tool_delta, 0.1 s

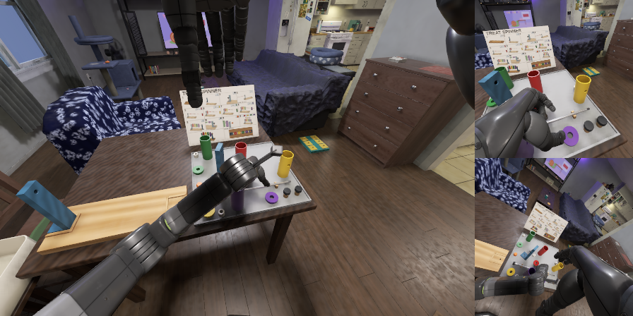R -43 67 239, 0 100 0, 4 0 100, 96, tips 15 -12 123, 21 106 124, 4 106 125, -13 107 122, -28 104 102. L 92 440 411, 52 84 13, 23 0 -97, 27, tips 15 -18 124, 15 -76 125, 6 -43 75, -10 -40 66, -22 -39 60. Base. Head 2 35. Camera 581, 0 65 76, 100 0 0

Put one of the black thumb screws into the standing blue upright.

R499500500 L542504540500503500501t500500500i500500500m500500500r500499499l500499500
